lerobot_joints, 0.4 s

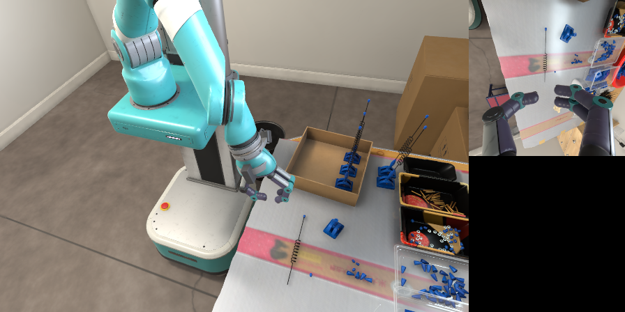R joints -56 38 102 18 23 -64, 303 422 164, 9 38 -92, -8 93 37, 20, tips 0 -18 107, 10 16 108, -10 16 108. Torso joints 530. Camera 633 515 659, -62 -31 -72, -35 93 -10
{"j1.pos": -56.4, "j2.pos": 38.3, "j3.pos": 101.9, "j4.pos": 17.6, "j5.pos": 22.9, "j6.pos": -63.6, "grip.pos": 19, "thumb_x.pos": 0.0, "thumb_y.pos": -18.0, "thumb_z.pos": 107.4, "index_x.pos": 9.7, "index_y.pos": 16.0, "index_z.pos": 108.4, "middle_x.pos": -9.7, "middle_y.pos": 16.0, "middle_z.pos": 108.4, "t1.pos": 530.0}

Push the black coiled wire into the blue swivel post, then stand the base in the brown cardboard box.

{"j1.pos": -55.8, "j2.pos": 47.8, "j3.pos": 92.7, "j4.pos": 19.8, "j5.pos": 29.3, "j6.pos": -65.6, "grip.pos": 21, "thumb_x.pos": 0.0, "thumb_y.pos": -18.9, "thumb_z.pos": 108.1, "index_x.pos": 9.7, "index_y.pos": 17.9, "index_z.pos": 109.0, "middle_x.pos": -9.7, "middle_y.pos": 17.9, "middle_z.pos": 109.0, "t1.pos": 530.0}
